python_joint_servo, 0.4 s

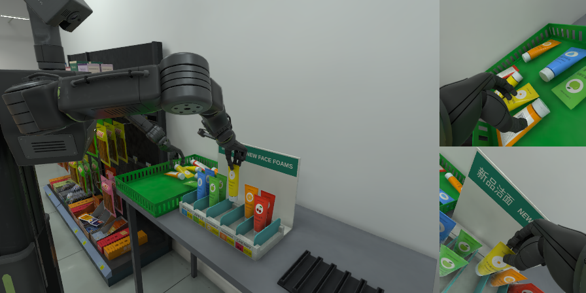R joints 103 30 -120 100 58 -39 65, 574 -55 224, 4 2 -100, 90 44 4, 3, tips 12 29 105, 19 45 105, 5 44 106, -9 36 47, -18 35 42. L joints 63 81 -103 112 21 -42 99, 445 396 82, 6 -13 -99, -90 -44 0, 44, tips 12 -11 105, 20 -67 106, 5 -68 106, -8 -34 55, -18 -33 50. Torso joints 827. Base. Camera 253 -796 535, 32 90 -28, 94 -33 1
right.servo_j([1.803, 0.524, -2.103, 1.745, 1.021, -0.687, 1.128])
right.gripper.move(0.003)
right.move_thumb(0.012, 0.029, 0.105)
right.move_index(0.019, 0.045, 0.105)
right.move_middle(0.005, 0.044, 0.106)
right.move_ring(-0.009, 0.036, 0.047)
right.move_little(-0.018, 0.035, 0.042)
left.servo_j([1.102, 1.412, -1.790, 1.948, 0.372, -0.725, 1.730])
left.gripper.move(0.044)
left.move_thumb(0.012, -0.011, 0.105)
left.move_index(0.020, -0.067, 0.106)
left.move_middle(0.005, -0.068, 0.106)
left.move_ring(-0.008, -0.034, 0.055)
left.move_little(-0.018, -0.033, 0.050)
torso.move(0.827)
base.move(0.000, 0.000, 0.000)

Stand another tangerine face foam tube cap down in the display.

right.servo_j([1.744, 0.493, -2.109, 1.675, 1.004, -0.636, 1.092])
right.gripper.move(0.000)
right.move_thumb(0.014, 0.044, 0.099)
right.move_index(0.018, 0.038, 0.102)
right.move_middle(0.004, 0.036, 0.101)
left.servo_j([1.012, 1.329, -1.796, 1.851, 0.249, -0.691, 1.850])
left.gripper.move(0.043)
left.move_thumb(0.012, -0.012, 0.105)
left.move_little(-0.018, -0.033, 0.049)
